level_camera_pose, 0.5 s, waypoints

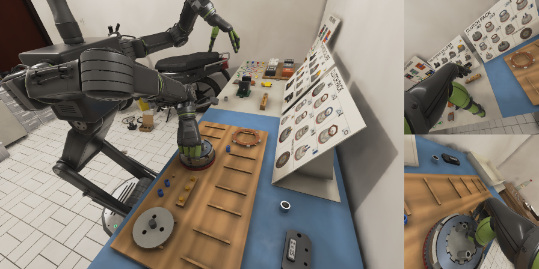R -50 446 460, 1 99 -11, 13 -11 -99, 3, tips 18 33 106, 18 59 108, 7 44 70, -9 41 63, -21 40 57. L 80 188 864, 0 100 0, -97 0 24, 96, tips 15 12 123, 21 -106 124, 4 -106 125, -13 -107 122, -28 -104 102. Base. Camera 505, -4 60 80, 100 7 0
R488611365501599489513489401003t500500500i500500500m500500500r500500500l500500500 L520547466500600500403500524096t500500500i500500500m500500500r500500500l500500500 B500500500

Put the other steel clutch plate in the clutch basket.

R488611365501599489513489401018t499490500i499510500m500500502r500500502l500500502
